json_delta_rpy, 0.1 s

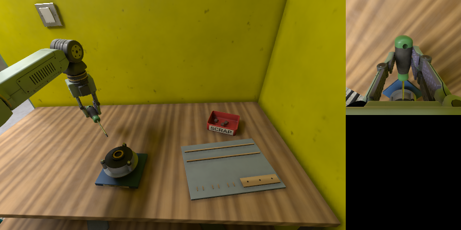R 775 361 143, 5 8 -100, 84 -54 0, 33. Base. Camera 359 -165 511, 75 30 -58, 33 -94 -6

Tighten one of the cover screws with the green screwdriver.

{"arm": {"position": {"x": -4.3, "y": -7.0, "z": -1.2}, "rotation": {"roll": 3.1, "pitch": -1.9, "yaw": 0.0}, "grip": 0.25}}
